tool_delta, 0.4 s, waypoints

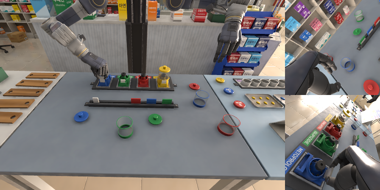R -207 376 594, 0 100 1, 100 0 -3, 10, tips 15 29 124, 15 63 125, 7 45 62, -10 42 56, -22 42 51. L 336 242 558, 0 100 0, 36 0 93, 29, tips 15 -25 125, 23 -69 126, 6 -69 125, -10 -40 66, -21 -39 60. Base. Camera 445, 1 64 77, 100 -2 0

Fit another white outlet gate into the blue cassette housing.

R500500512500500500490t501512497i501489497m500500500r500500500l501499500 L500500500t500500500i500500500m500500500r500500499l500500500 B500500500
